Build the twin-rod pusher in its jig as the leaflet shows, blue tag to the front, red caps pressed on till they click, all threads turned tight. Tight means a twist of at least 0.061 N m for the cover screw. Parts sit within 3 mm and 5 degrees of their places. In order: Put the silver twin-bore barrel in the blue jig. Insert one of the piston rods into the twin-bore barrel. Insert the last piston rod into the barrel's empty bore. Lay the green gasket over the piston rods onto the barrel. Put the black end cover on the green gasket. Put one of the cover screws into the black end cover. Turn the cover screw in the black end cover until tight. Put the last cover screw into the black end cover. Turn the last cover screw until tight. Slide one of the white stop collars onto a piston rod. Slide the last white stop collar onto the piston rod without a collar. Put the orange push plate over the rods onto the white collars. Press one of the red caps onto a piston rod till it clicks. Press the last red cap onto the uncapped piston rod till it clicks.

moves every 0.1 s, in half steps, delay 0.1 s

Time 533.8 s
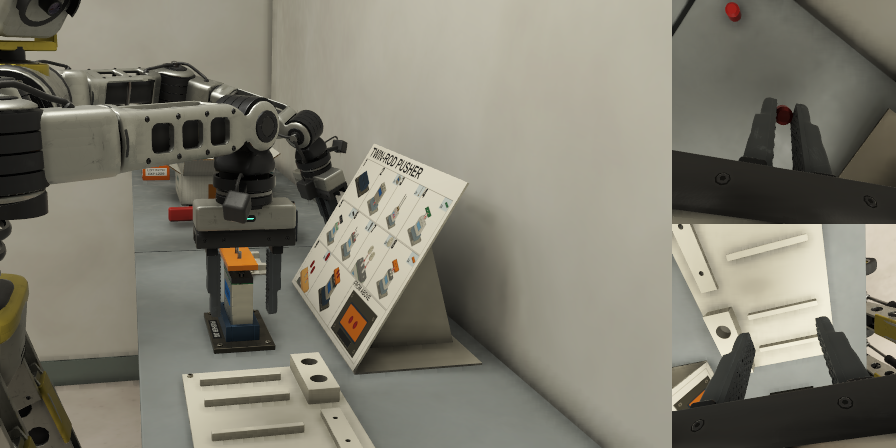C513 R476579465500600500403500474054e430526409 L501591634530592523561500421014e419523645

L445462390500474503500
L446464389500464503500
R500500500 L449466386499456502500
L450468384500454500500
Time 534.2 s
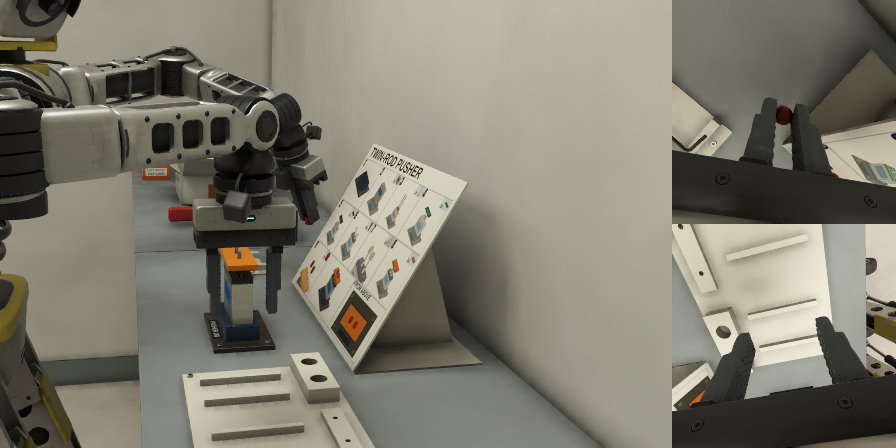C513 R476579465500600500403500474054e430526409 L490583611525593528574500432014e422517641

L451470382500454500500
L453472384500454500500
L457474382499452502500e553482414
L460476381499452502500e549484406
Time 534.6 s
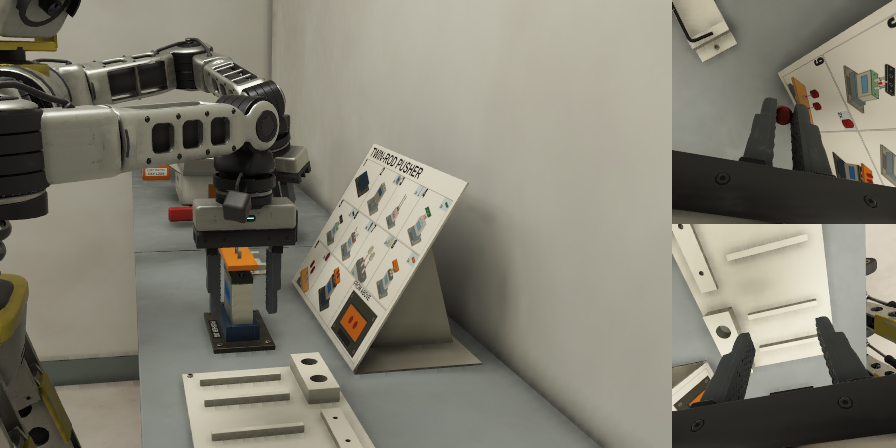C513 R476579465500600500403500474054e430526409 L479576586515593535592500461014e433513627

L462476378500454500500e540470395
L465478378500454500500e532470389
L469482379498454499500e523478387
L475488381498456499500e512478386
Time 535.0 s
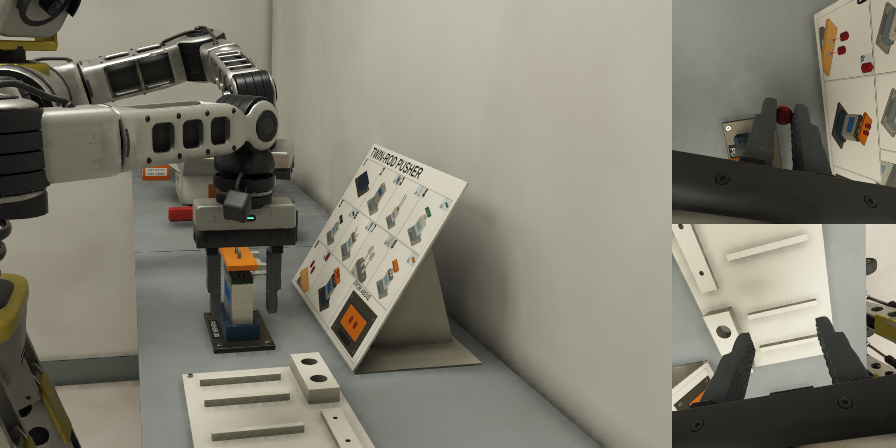C513 R476579465500600500403500474054e430525409 L471571560501592538600501495014e443508605

L481496393500462500500e506490394
L488504410500470500500
L495520441498482499500
L499530469
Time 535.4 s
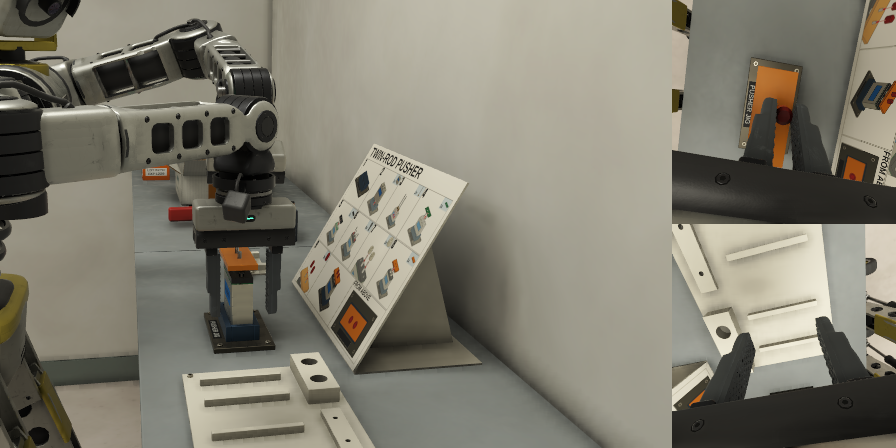C513 R476579465500600500403500474054e430526409 L467570535490592537597500525014e445507580

L500522487
hold
hold
hold
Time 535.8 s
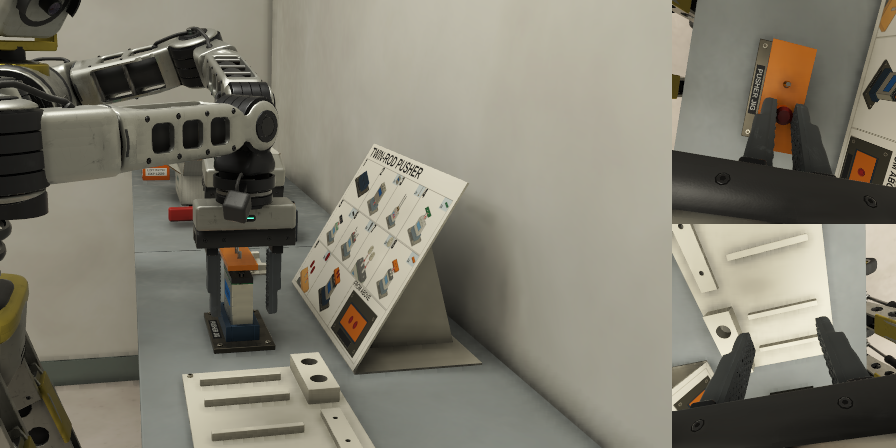C513 R476579465500600500403500474054e430526409 L466574532490593536597500526014e445509578

hold
L500502500
L501504498
L501508498
L502508497
L501510498
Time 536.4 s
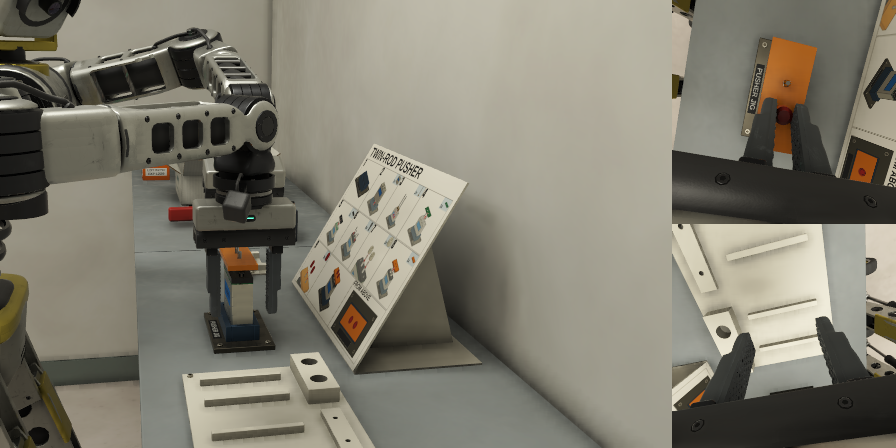C513 R476579465500600500403500474054e430526409 L467574532490593536597500526014e445509578

L500510497
L500510500
L500510500
L500510500
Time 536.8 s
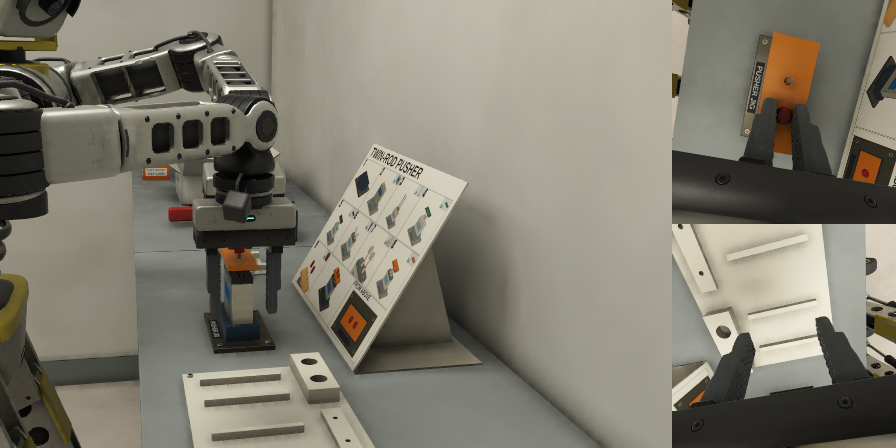C513 R476579465500600500403500474054e430526409 L467576532491593536597500526014e445511577

hold
hold
hold
L500506500
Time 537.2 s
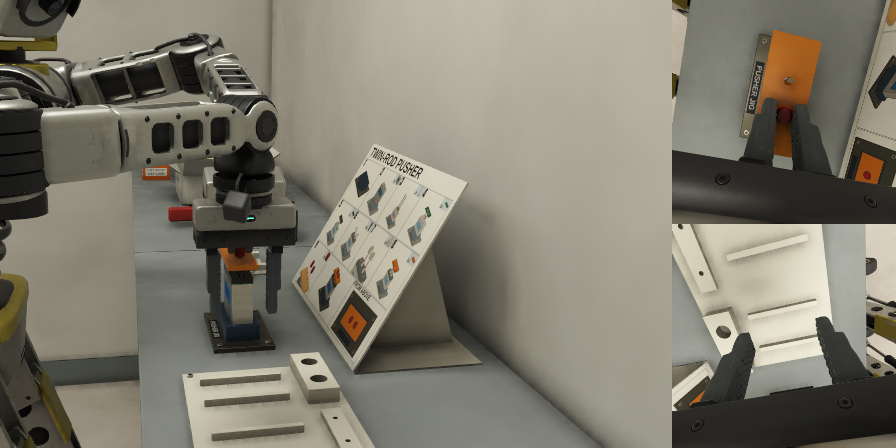C513 R476579465500600500403500474054e430526409 L467578532490593536597500526014e445511577

L500512500
L500516500
L500522500
hold
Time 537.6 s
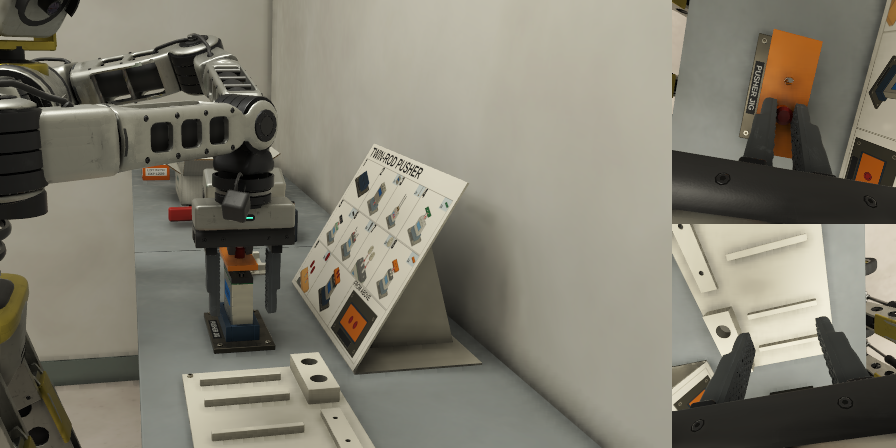C513 R476579465500600500403500474054e430526409 L467578532491593537597499526014e446512577

hold
hold
L499520502
L499518502
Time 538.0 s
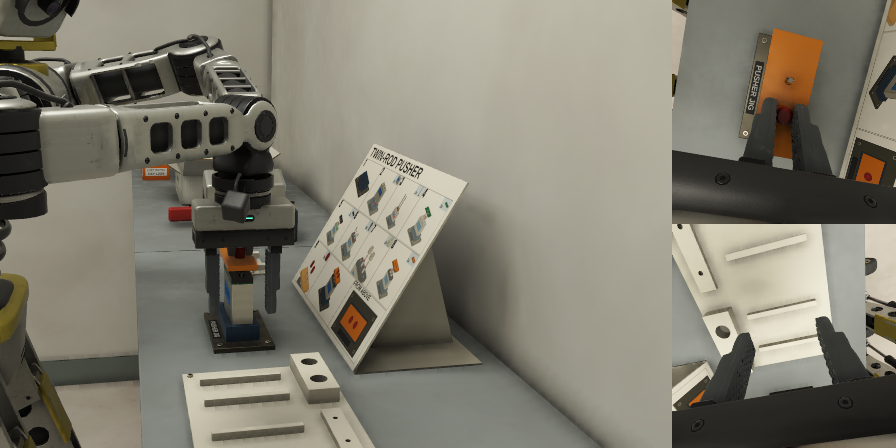C513 R476579465500600500403500474054e430526409 L467579532491593537597499526015e446512577

L499510502
L500502500
L500500500
L500500500499500502510
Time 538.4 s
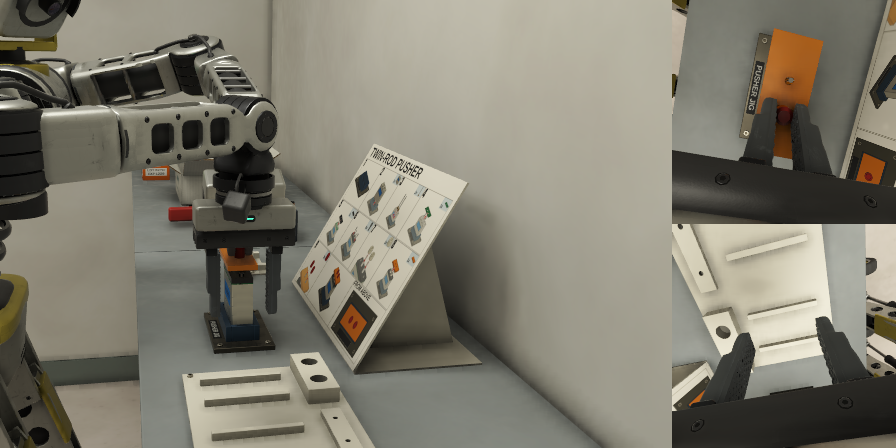C513 R476579465500600500403500474054e430526409 L467579532490593536597500526015e446512577

hold
L500500500500500500500
hold
L500496500
L500480500
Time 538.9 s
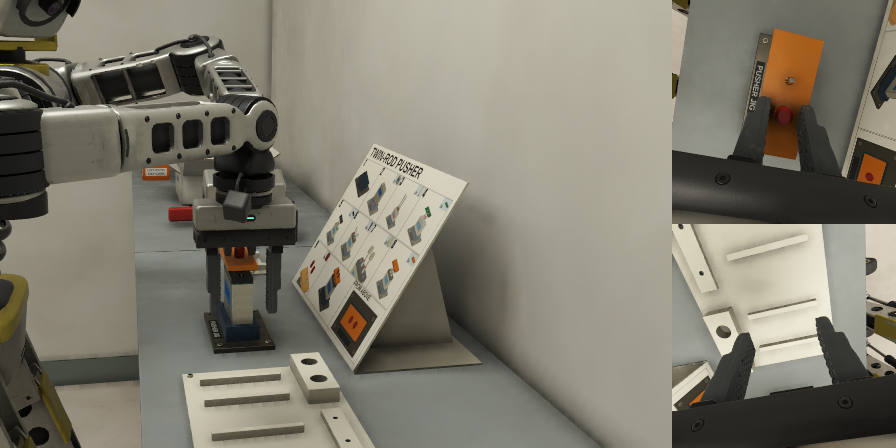C513 R476579465500600500403500474054e430526409 L467579532490593536597500526025e446512577

L500466500498500499500
L500474500487500498500
L501490498475500493500
L503502500467500490500
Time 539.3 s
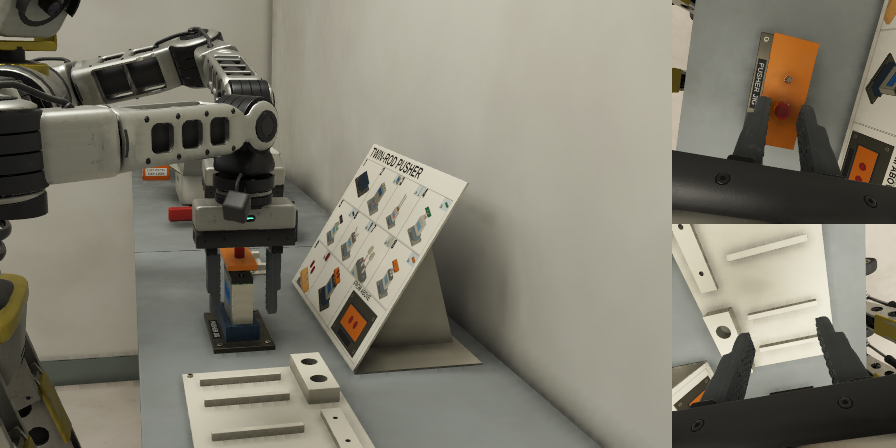C513 R476579465500600500403500474054e430526409 L467574532492595530597500526025e445509580

L501506498466500492500
L501506496466500492500
L501506496469500491500
L500504497481500495500
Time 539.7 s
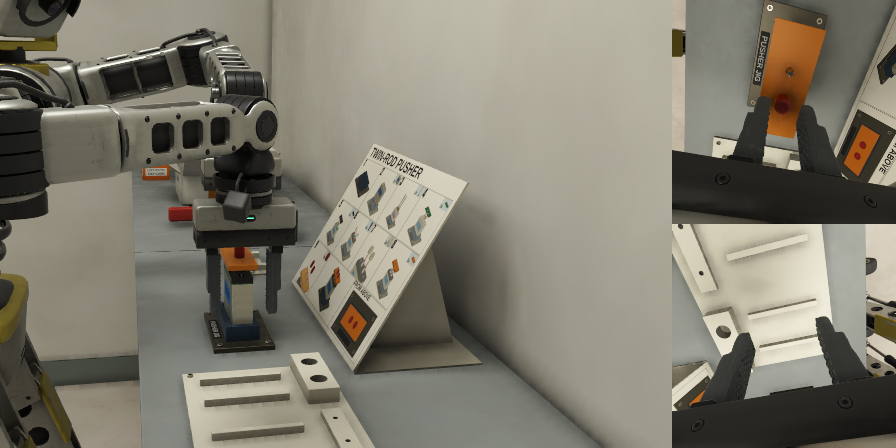C513 R476579465500600500403500474054e430526409 L467574531499600506597500526025e445510594

hold
hold
L500500500500500500475
hold
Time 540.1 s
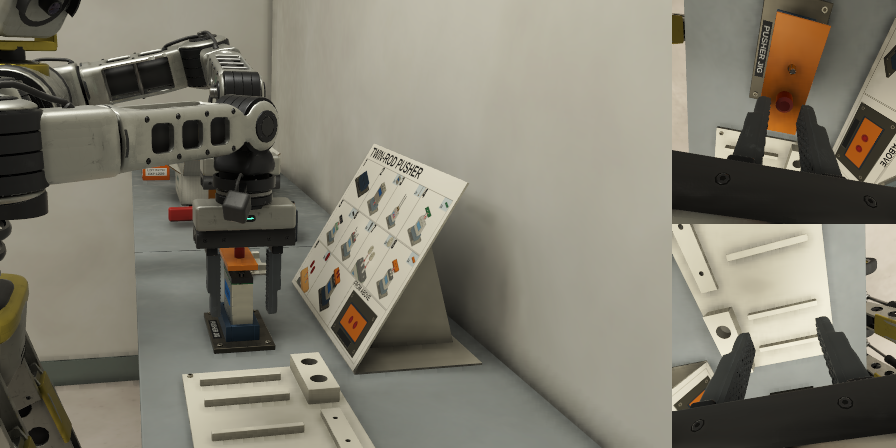C513 R476579465500600500403500474054e430526409 L467575531500600500597500526025e445511599

hold
hold
L500502500
L500508500
L500516500
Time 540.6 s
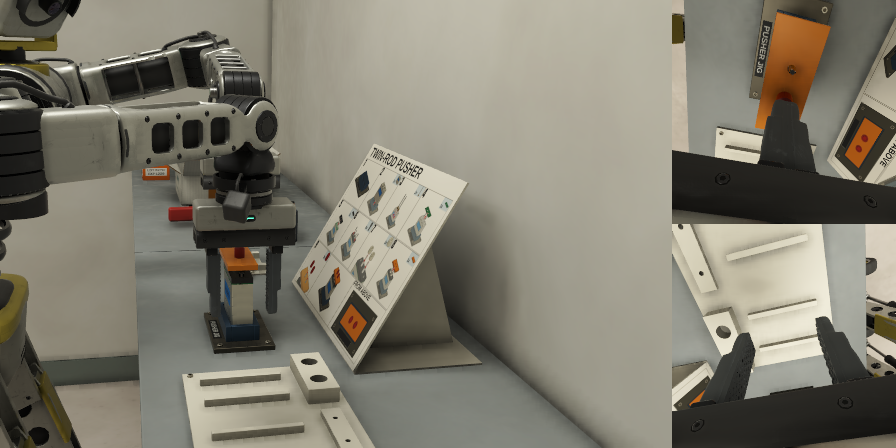C513 R476579465500600500403500474054e430526409 L467575531500600500597500526000e445511599

L500518500
L500518500
L499526502
L499532502
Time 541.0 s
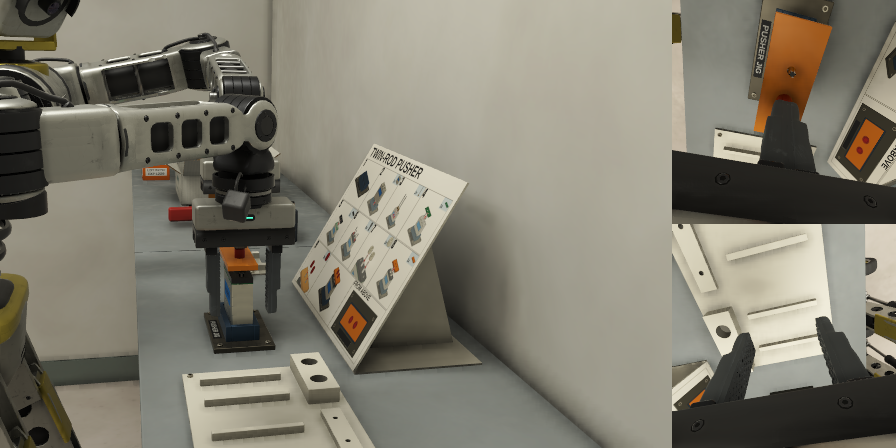C513 R476579465500600500403500474054e430526409 L467576531501600500597499526000e445512599

L499534502
hold
hold
L499516502
L499500504
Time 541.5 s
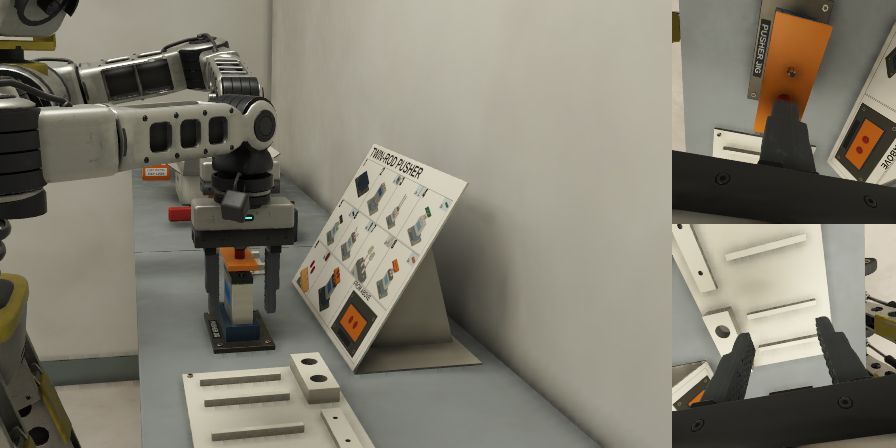C513 R476579465500600500403500474054e430526409 L467577531501600499597499526000e445512599

L502480517503504502500
L508462536506510502500
L515466569509520502500
L524484601512526501510
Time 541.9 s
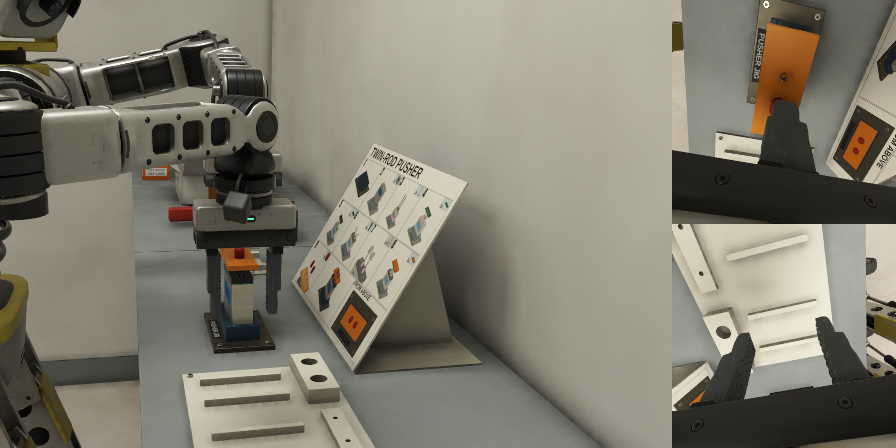C513 R476579465500600500403500474054e430526409 L468573534499600502597500522000e444510601

L529500620513530502500
L531508624516532502514
L531514624517532501500e472500564
L531516624516532499508e468498561
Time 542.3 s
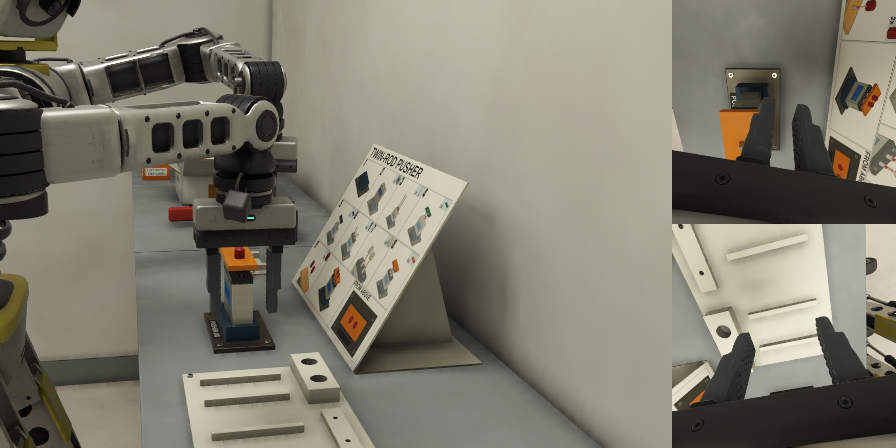C513 R476579466500600500403500474054e430526409 L473571558500599512600500501017e439509615

L533516625514532498500
L534518624515532497508
L535520622516532495500
L534522621516532495507
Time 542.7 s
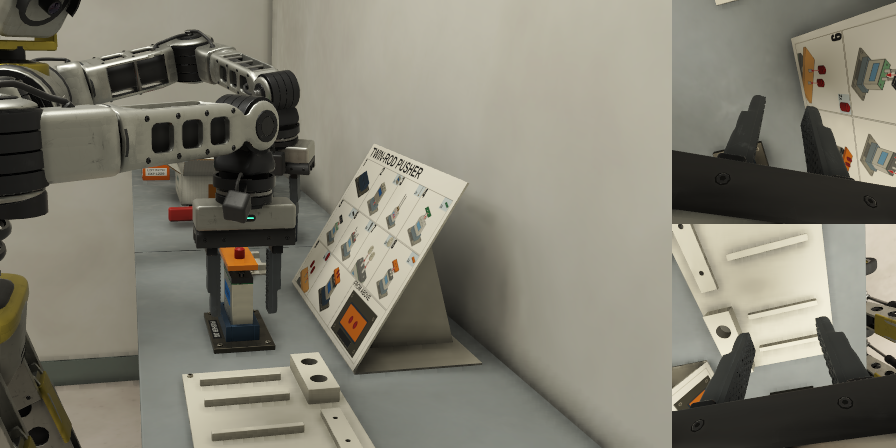C513 R476579465500600500403500474054e430526409 L480575585505597522597500477033e432510628

L534524621515532494500
L536524621515532494500
L536526621515532494500
L538528619513532492500
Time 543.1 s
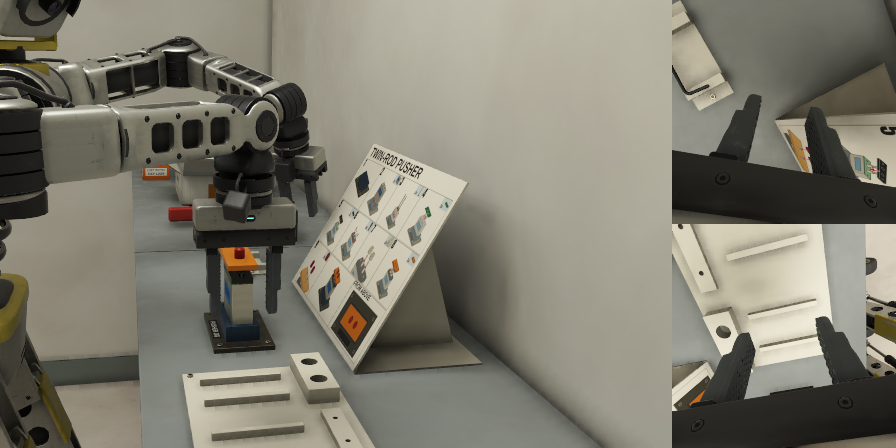C513 R476579465500600500403500474054e430526409 L488580612515594530589500455040e424513639

L539530617512532491500e466516532
L538532615512532491500
L540536613511532488500
L540540609511532488500
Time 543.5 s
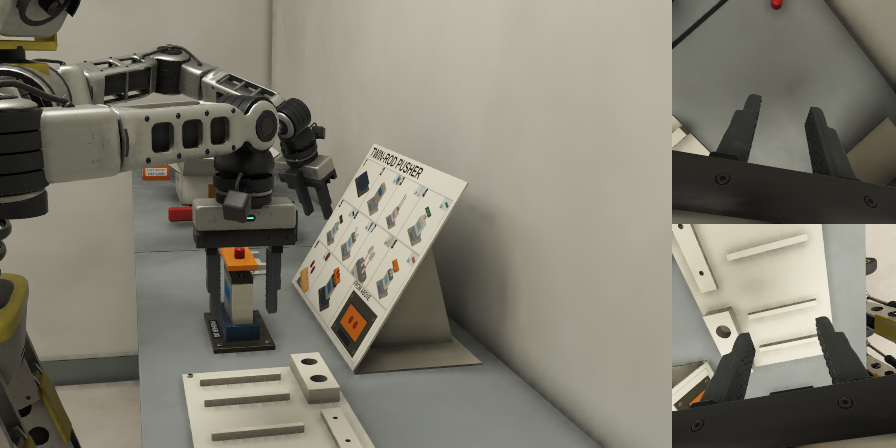C513 R476579465500600500403500474054e430526409 L496587637528590533576500435040e416517646

L540544596510526490500
L537544576506520492500
L533544553504512495500
L527540531
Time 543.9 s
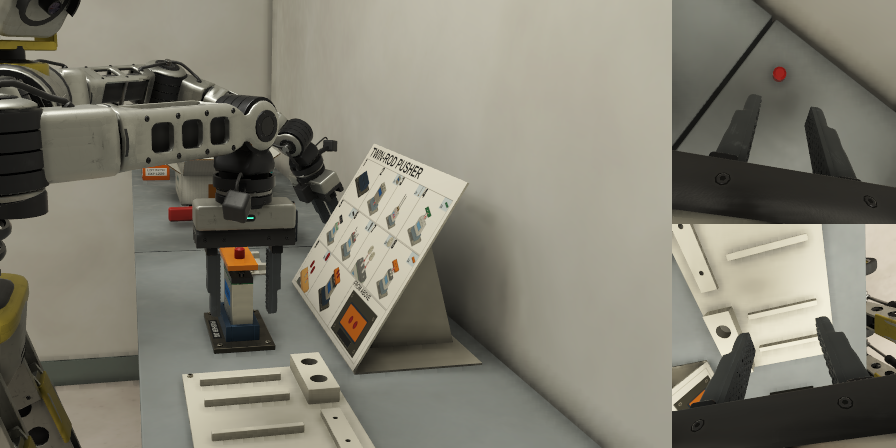C513 R476579465500600500403500474054e430526409 L504596658540585533562501422040e414525648

L516524512
L506508502
hold
hold
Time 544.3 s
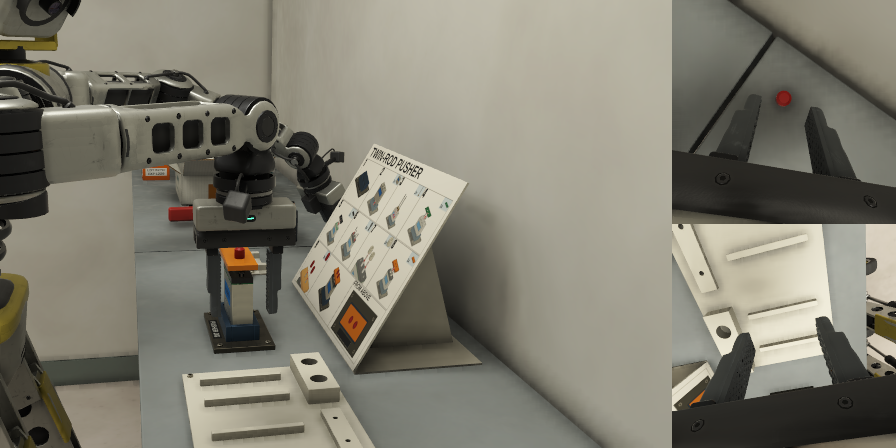C513 R476579465500600500403500474054e430526409 L507601663542585533561501421040e417529646

hold
L508514503498500499490
L516530509498500499488
L514532511
L511524508
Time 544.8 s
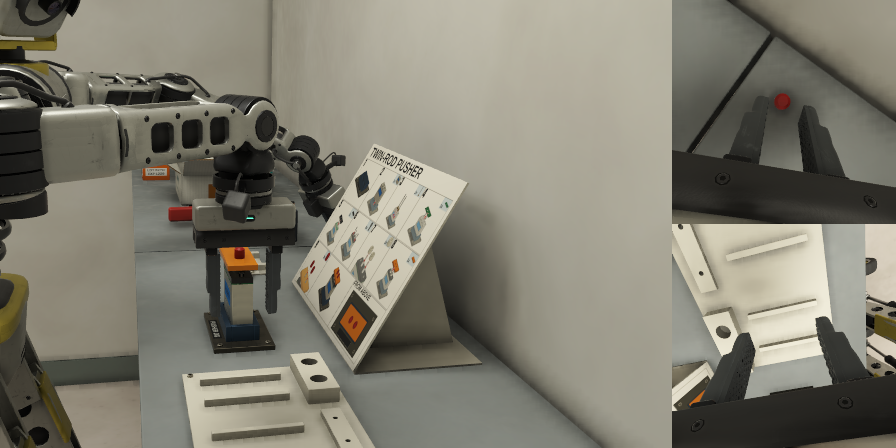C513 R476579465500600500403500474054e430526409 L509604664542585532561500421028e419531645

L510518507
L508516506
L505510504
L502504501500500500472
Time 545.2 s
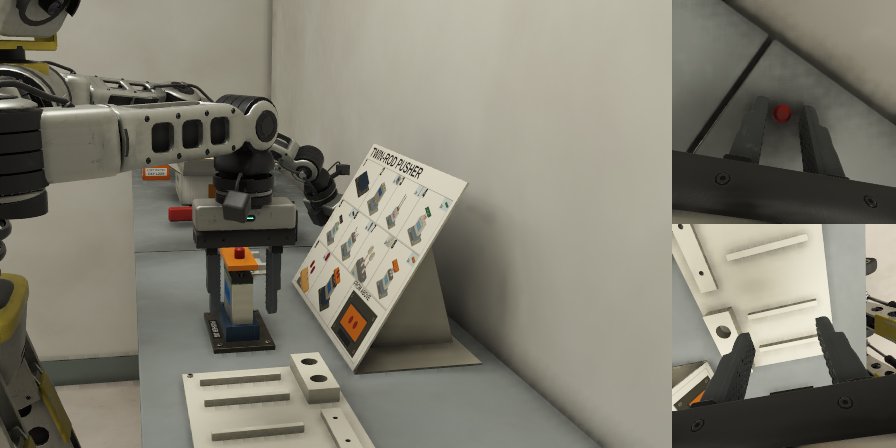C513 R476579465500600500403500474054e430526409 L511609665542585532561500421028e421534642

L500500500
hold
hold
hold
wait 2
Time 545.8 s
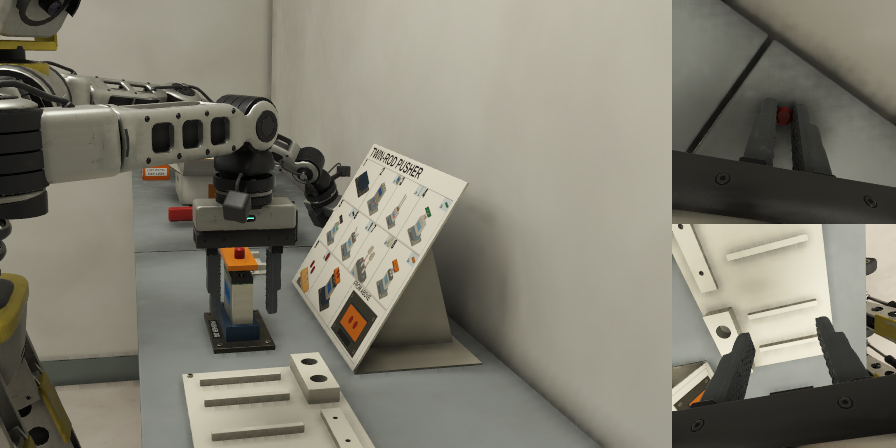C513 R476579465500600500403500474054e430526409 L511609665542585532561500421014e422535642

L498474493
L495448484
L487434460
L478436436
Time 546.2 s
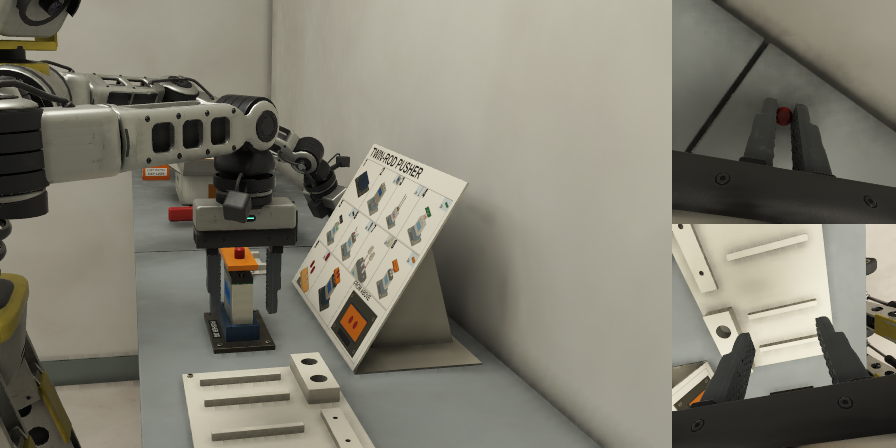C513 R476579465500600500403500474054e430525409 L510602663542585532561500421014e420531644

L471440413e480446513
L467446402e488452506
L463452397500498500500e494464501
L462458391499494502500
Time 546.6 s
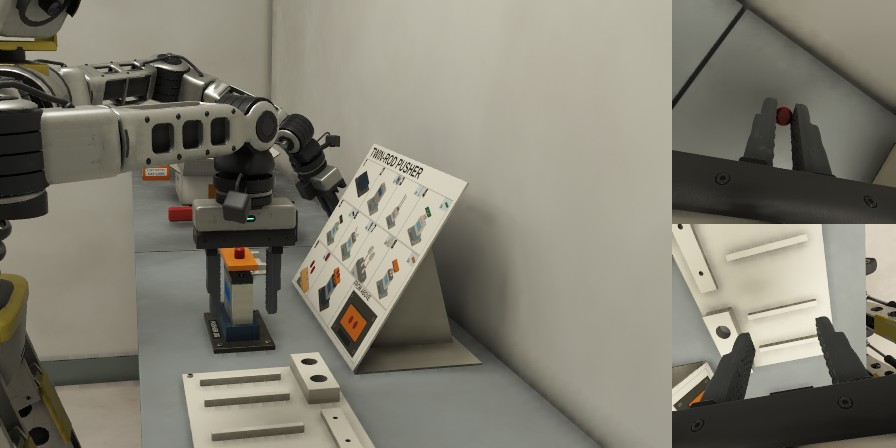C513 R476579465500600500403500474054e430526409 L504590644542585532561500421014e416521647

L462462391499482502500
L460466391500472500500
L460468391500464500500
L460470391499458502500
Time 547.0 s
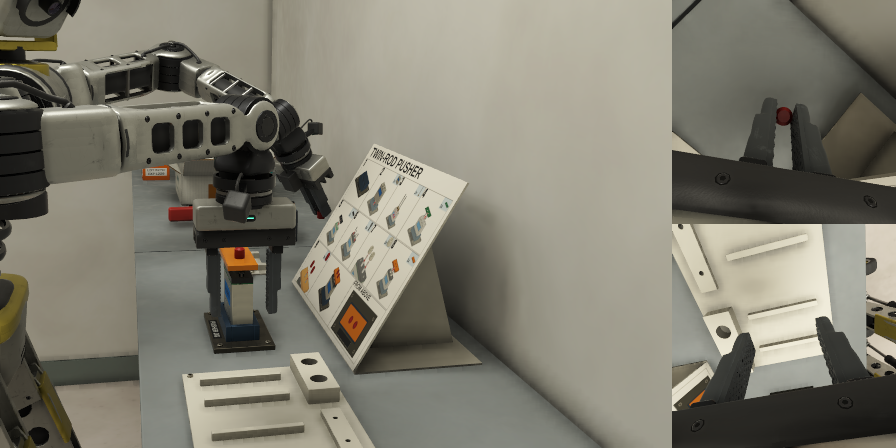C513 R476579465500600500403500474054e430526409 L495581621537585538572499431014e419515643

L458472390499456502500
L456474389502458501500
L456476389500458500500
L458478390500456500500e551488413
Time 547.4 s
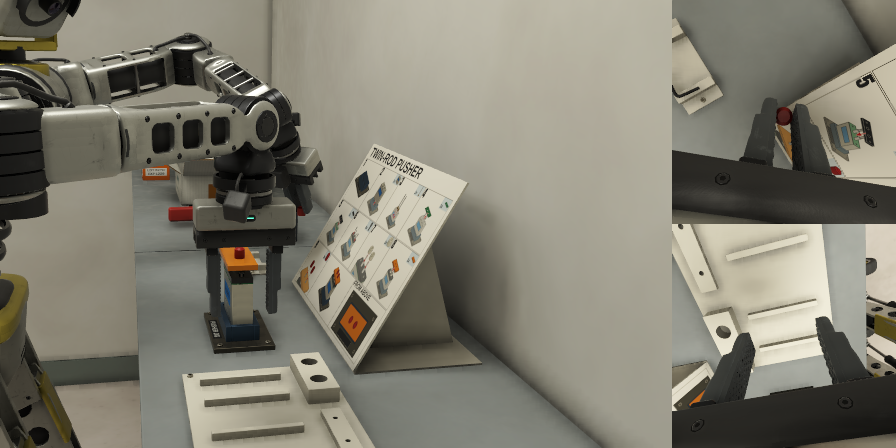C513 R476579465500600500403500474054e430526409 L486575597523585548590500456014e431511630

L457480392499456502500e542470402
L456480389499458502500e531456393
L455480388500458500500e522456389
L455484388500458500500e515468388
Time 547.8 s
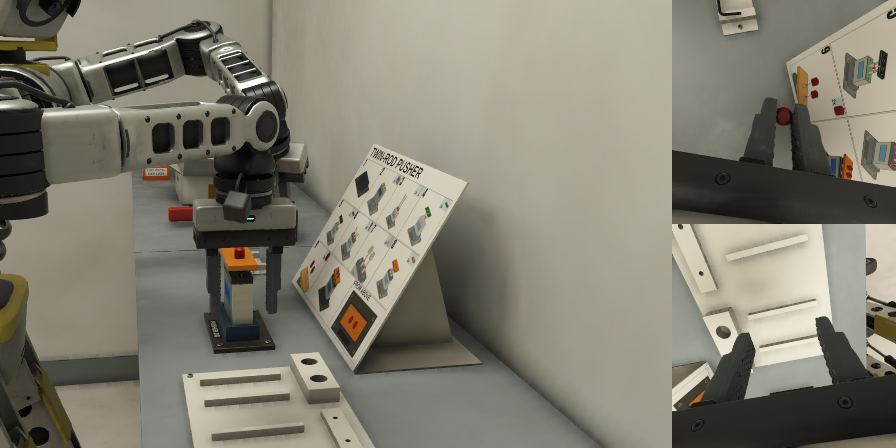C513 R476579465500600500403500474054e430526409 L477571573507585553599500487014e440505609

L458490390498458499500e510488397
L460494394498460499500
L463500407500468500500
L470508424499476502500
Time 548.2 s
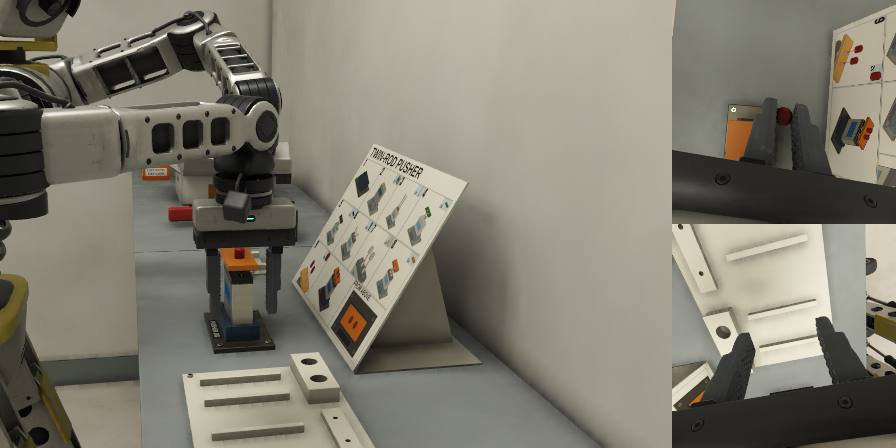C513 R476579465500600500403500474054e430526409 L468569550491585552599500517014e443502586

L482520448499486502500
L489526472500494500500
L496520489
L500508497498500499500
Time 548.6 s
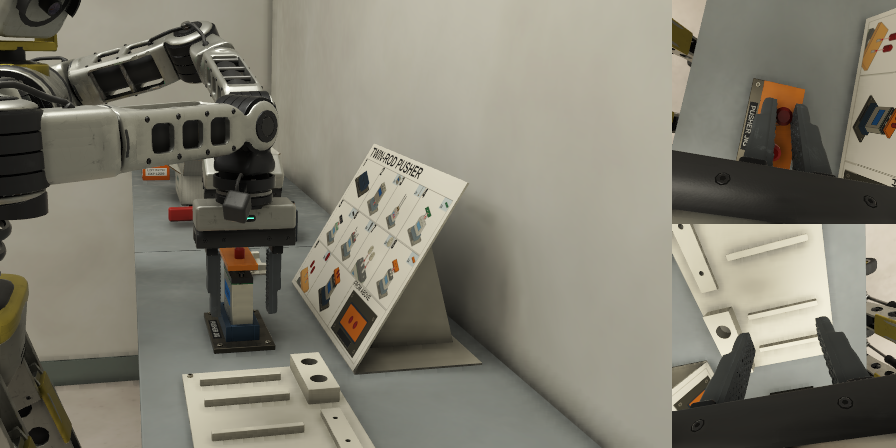C513 R476579465500600500403500474054e430526409 L464573540486584552597500526014e444506576

hold
hold
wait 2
L501504498
L502508497
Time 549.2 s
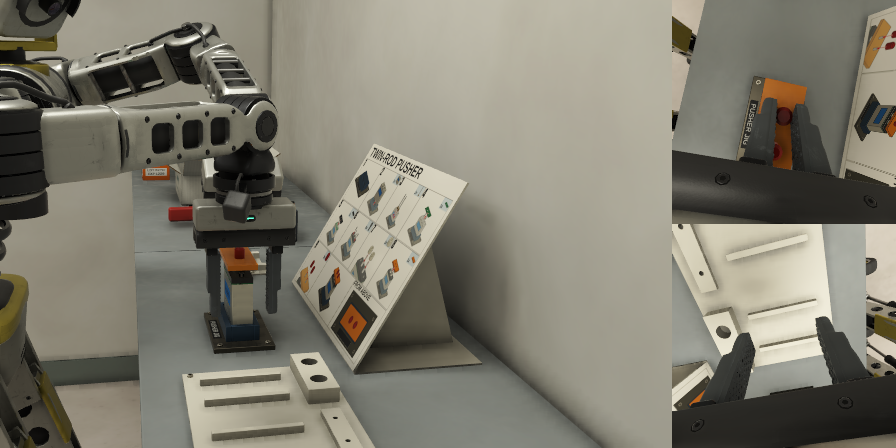C513 R476579465500600500403500474054e430526409 L464573540486585551597500526014e444507576

L501510496
L501510496
L501510498
L500512500
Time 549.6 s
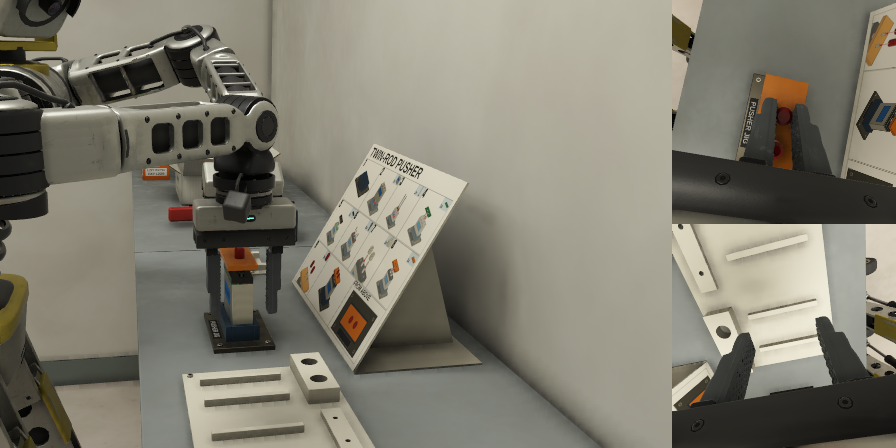C513 R476579465500600500403500474054e430526409 L465575539486585551597500526014e444508575

L500512500
L500508500
L500504500
hold
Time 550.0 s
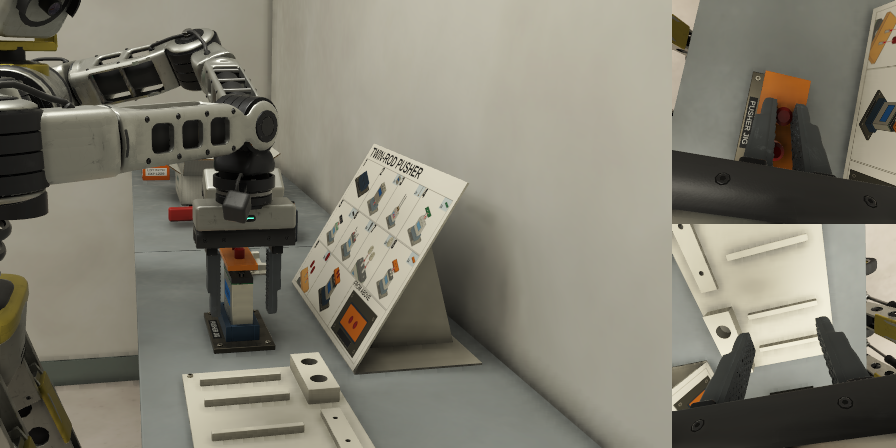C513 R476579465500600500403500474054e430526409 L465577539486585551597500526014e445509575

hold
hold
L500506500
L500512500
L500516500
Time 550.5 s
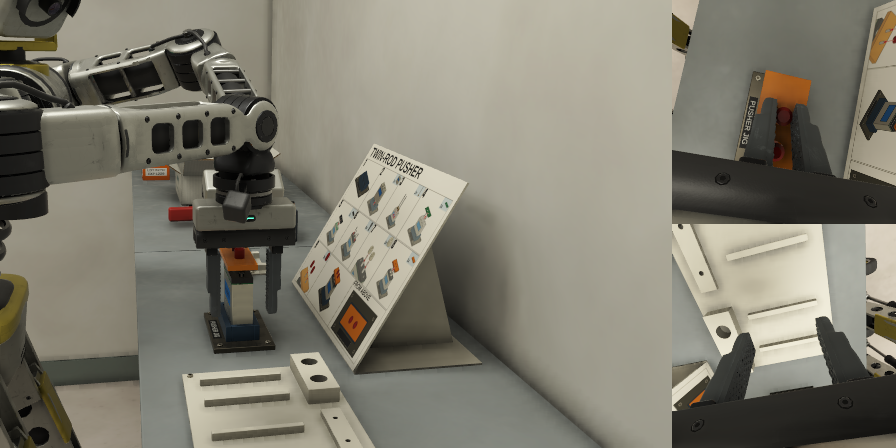C513 R476579465500600500403500474054e430526409 L465578539486585551597500526014e445510575

L500520500
L500520500
hold
hold
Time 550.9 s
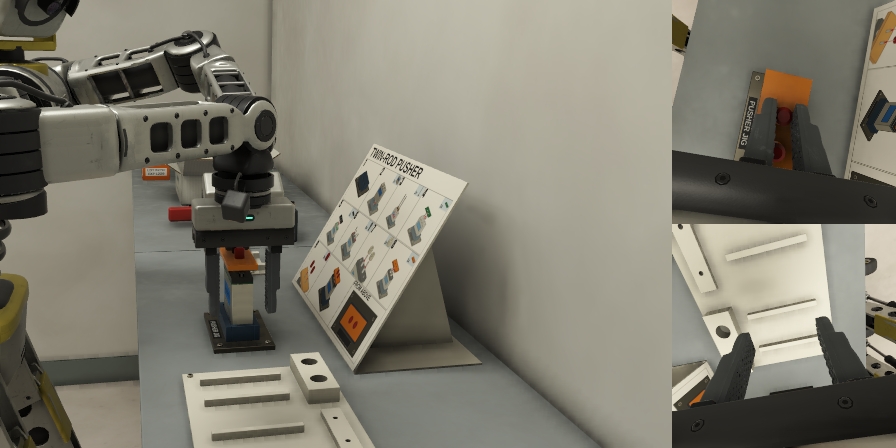C513 R476579465500600500403500474054e430526409 L465578539486584552597500526014e445510574

L500510500
L500502500
L499500502
L499500502498500499512
L500500500500500500500
